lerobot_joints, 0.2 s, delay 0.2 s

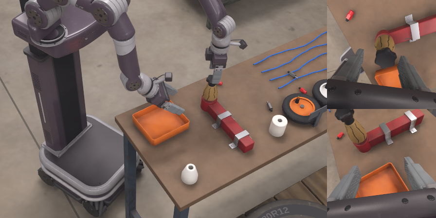R joints -5 39 42 90 130 42 9, 509 -32 142, 49 56 -66, 75 -66 0, 86. L joints -5 66 -14 85 0 44 -138, 559 148 176, -1 0 -100, 61 -80 -1, 68. Torso joints 856. Base. Camera 1111 -1077 1461, -35 56 -75, 82 57 5
{"right_j1.pos": -5.3, "right_j2.pos": 38.8, "right_j3.pos": 42.4, "right_j4.pos": 89.8, "right_j5.pos": 130.0, "right_j6.pos": 42.2, "right_j7.pos": 9.2, "right_grip.pos": 91, "left_j1.pos": -4.6, "left_j2.pos": 66.0, "left_j3.pos": -14.3, "left_j4.pos": 85.2, "left_j5.pos": 0.3, "left_j6.pos": 43.8, "left_j7.pos": -138.3, "left_grip.pos": 72, "t1.pos": 856.5, "forward.pos": 0.0, "left.pos": 0.0, "turn_left.pos": 0.0}

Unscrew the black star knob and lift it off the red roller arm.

{"right_j1.pos": -5.3, "right_j2.pos": 38.7, "right_j3.pos": 42.4, "right_j4.pos": 89.8, "right_j5.pos": 130.0, "right_j6.pos": 42.3, "right_j7.pos": 9.2, "right_grip.pos": 91, "left_j1.pos": -6.0, "left_j2.pos": 70.4, "left_j3.pos": -12.5, "left_j4.pos": 82.8, "left_j5.pos": -0.1, "left_j6.pos": 39.7, "left_j7.pos": -137.2, "left_grip.pos": 72, "t1.pos": 856.5, "forward.pos": 0.0, "left.pos": 0.0, "turn_left.pos": 0.0}
